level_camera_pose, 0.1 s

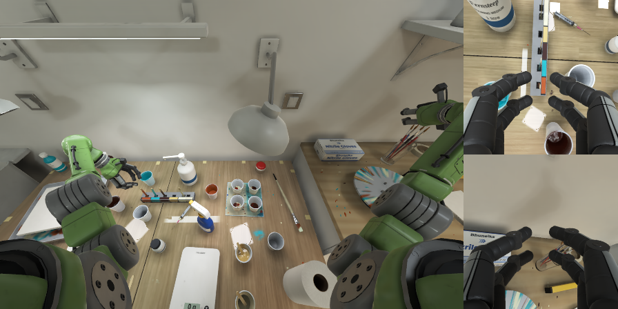R 700 334 513, 36 50 79, 88 -47 -10, 22, tips 18 -19 146, 18 19 146, -18 19 146, -18 -19 146. L -472 644 402, 43 90 -3, 2 -4 -100, 23, tips 18 19 146, 18 -20 147, -18 -19 147, -18 19 147. Base. Head 0 48. Camera 830, 0 74 67, 100 0 0
R675584378536550579588453490022t500500500i500500500m500500500r500500500 L382661351543590497502496400023t500500500i500500500m500500500r500500500 B500500500 E500500

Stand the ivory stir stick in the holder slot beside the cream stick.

R675584378536550579588453490021 L382656351543590497502495400023t500501500
